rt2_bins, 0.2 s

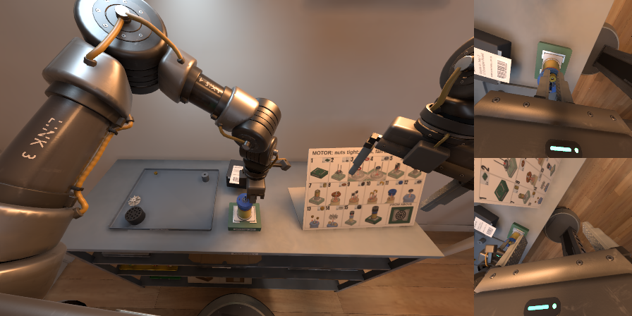R 360 -267 340, 0 0 -100, -64 -77 0, 110. L 433 -11 145, 0 0 -100, -100 -7 0, 13. Base. Camera 133 9 589, 73 8 -67, 11 -99 0

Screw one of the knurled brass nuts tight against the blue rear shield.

0 128 128 128 128 128 128 0 126 128 128 127 128 44 254 128 128 128
